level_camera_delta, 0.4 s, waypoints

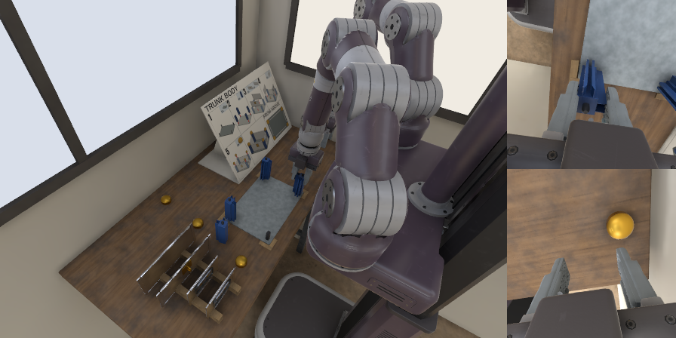R 326 703 895, 0 100 0, 53 0 85, 58. L 191 676 653, 0 100 -1, -85 0 52, 32. Base. Camera 756, 3 70 71, 100 -5 0

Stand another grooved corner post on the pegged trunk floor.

R500501501 L500499501500500500521 B500500500
